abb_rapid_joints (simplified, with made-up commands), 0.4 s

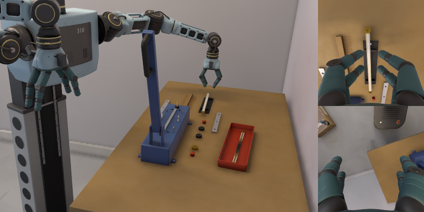R joints -3 119 24 132 -55 84 137, 329 -260 305, 0 0 -100, 0 100 0, 112, tips 19 -66 131, 19 66 131, -19 66 131, -19 -66 131. L joints 42 90 -61 59 -80 74 -13, 331 695 90, 0 0 -100, 94 33 1, 28, tips 19 22 131, 19 -22 131, -19 -22 131, -19 22 131. Torso joints 709. Base. Camera 1034 -813 640, -51 77 -38, 82 57 3
T_ROB_R: MoveAbsJ [-3.1,119.5,23.9,131.9,-55.1,84.1,137.2], v10, fine, tool0;
T_ROB_R: g_MoveTo 111.7;
T_ROB_R: Set_thumb [18.6,-65.8,131.2];
T_ROB_R: Set_index [18.6,65.7,131.2];
T_ROB_R: Set_middle [-18.6,65.7,131.2];
T_ROB_R: Set_ring [-18.6,-65.7,131.2];
T_ROB_L: MoveAbsJ [42.4,90.1,-60.7,58.6,-80.2,74.1,-13.3], v10, fine, tool0;
T_ROB_L: g_MoveTo 28.2;
T_ROB_L: Set_thumb [18.6,22.2,131.0];
T_ROB_L: Set_index [18.6,-22.2,131.4];
T_ROB_L: Set_middle [-18.6,-22.3,131.4];
T_ROB_L: Set_ring [-18.6,22.1,131.1];
Set_torso [708.7];
Set_base [0.0,0.0,0.0];

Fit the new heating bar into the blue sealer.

T_ROB_L: MoveAbsJ [39.4,91.8,-63.1,71.1,-80.7,67.8,-1.4], v150, fine, tool0;
T_ROB_L: Set_thumb [18.6,23.0,131.1];
T_ROB_L: Set_index [18.6,-22.9,131.4];
T_ROB_L: Set_middle [-18.6,-22.1,131.4];
T_ROB_L: Set_ring [-18.6,22.9,131.0];
